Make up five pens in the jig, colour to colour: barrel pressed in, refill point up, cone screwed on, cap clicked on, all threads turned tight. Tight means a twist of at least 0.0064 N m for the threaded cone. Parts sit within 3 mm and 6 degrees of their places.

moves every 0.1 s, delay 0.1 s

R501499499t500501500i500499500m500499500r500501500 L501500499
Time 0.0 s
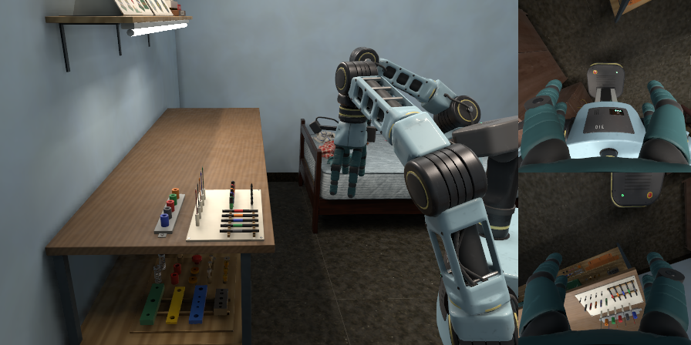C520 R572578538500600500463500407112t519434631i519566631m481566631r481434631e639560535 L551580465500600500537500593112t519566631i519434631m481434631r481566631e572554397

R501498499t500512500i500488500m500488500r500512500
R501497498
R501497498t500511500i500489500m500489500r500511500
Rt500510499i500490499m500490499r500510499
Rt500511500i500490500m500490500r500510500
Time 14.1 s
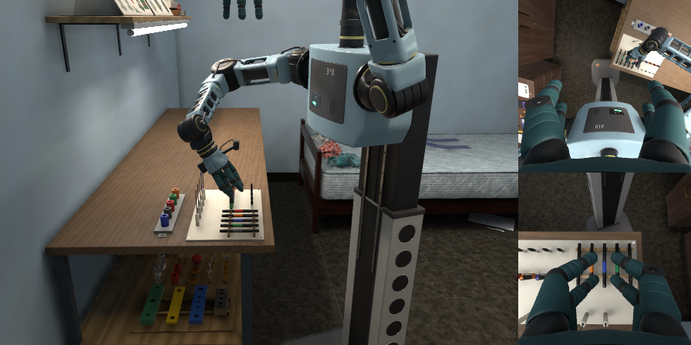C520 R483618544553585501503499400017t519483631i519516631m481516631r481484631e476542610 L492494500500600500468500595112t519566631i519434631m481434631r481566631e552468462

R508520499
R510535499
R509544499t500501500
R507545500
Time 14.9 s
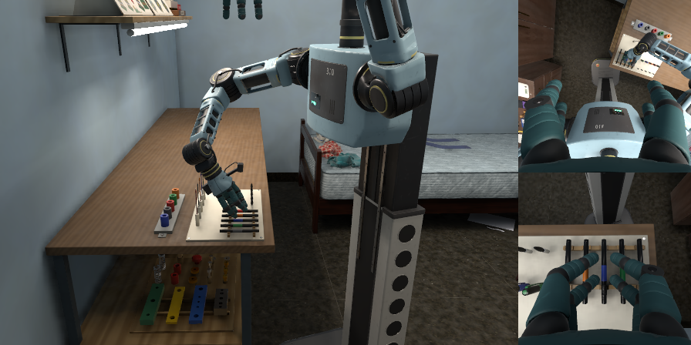C520 R486636544553585502502500400014t519485631i519515631m481515631r481485631e476551606 L492494500500600500468500595112t519566631i519434631m481434631r481566631e552468462

hold
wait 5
R500500500
R499502500500501500500
R499507500
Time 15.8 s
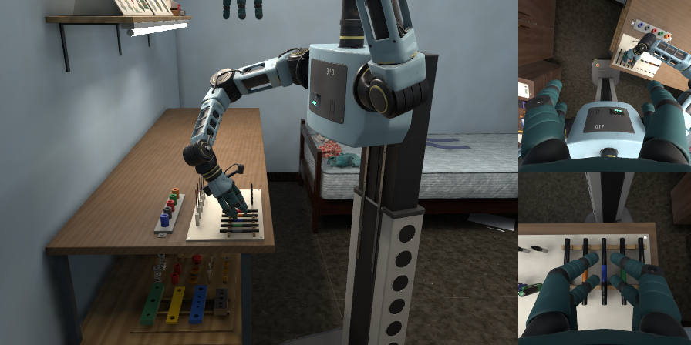C520 R486637544553585501502500400014t519485631i519515631m481515631r481485631e476551606 L492494500500600500468500595112t519566631i519434631m481434631r481566631e552468462

R500511500
R501513500
R501512500
R501508500
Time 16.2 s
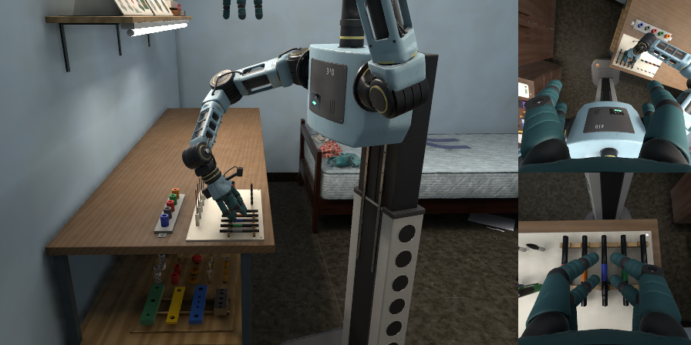C520 R486640544553585501501500400014t519485631i519515631m481515631r481485631e476553605 L492494500500600500468500595112t519566631i519434631m481434631r481566631e552468462

hold
hold
hold
hold
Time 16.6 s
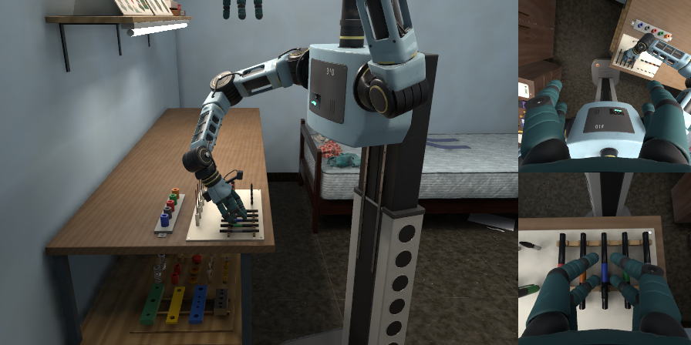C520 R486642544553585501501500400014t519485631i519515631m481515631r481485631e476553604 L492494500500600500468500595112t519566631i519434631m481434631r481566631e552468462

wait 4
Rt500505500i500495500m500495500r500505500
hold
R501500499t500505500i500495500m500495500r500505500
Rt500505500i500495500m500494500r500506500
Rt500505500i500495500m500499500r500501500
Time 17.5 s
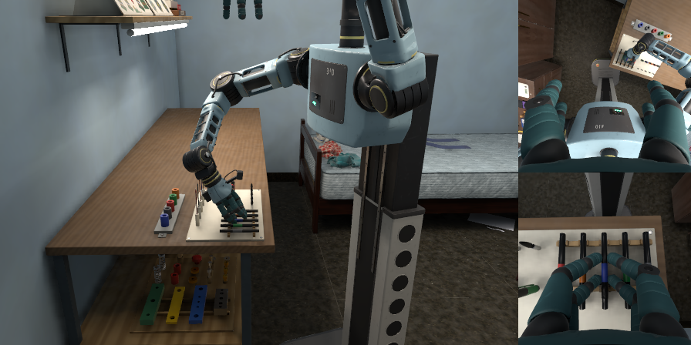C520 R486642544553585501501500400003t519491631i519510631m481512632r481488632e476553604 L492494500500600500468500595112t519566631i519434631m481434631r481566631e552468462

Rt500505500i500495500m500500499r500500499
R502493500t500501499i500497499m500494498r500506498
R502480500t500504498i500493497m500489496r500511496
R500462500500496505500t500502498i500495497m500491497r500509497
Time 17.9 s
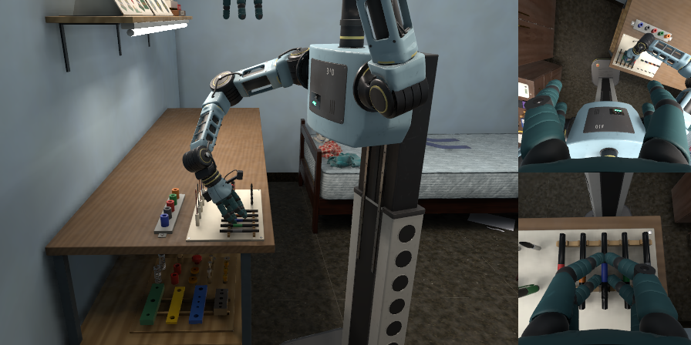C520 R486640544553585501501500400000t519493631i519507631m481511632r481489632e476553605 L492494500500600500468500595112t519566631i519434631m481434631r481566631e552468462

R498444500499490512500t500502499i500497498m500493497r500508497
R495432501498483520500
R493426502496477526500e501454519
R490426502494474531500
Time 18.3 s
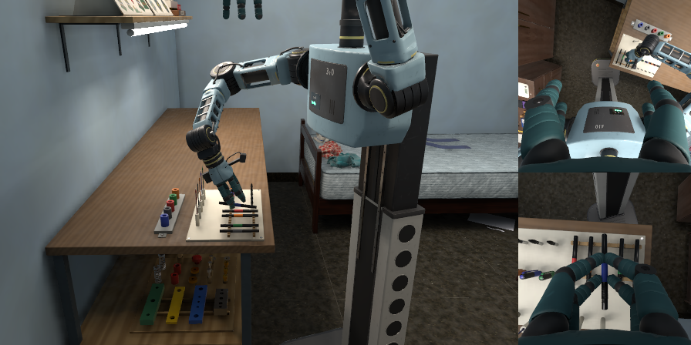C520 R484622544538592505515499401000t519493631i519507631m481511632r481489632e476542611 L492494500500600500468500595112t519566631i519434631m481434631r481566631e552468462

R486430503492472533500
R479438503489471533500
R471448504486471532500
R463460504484470531500
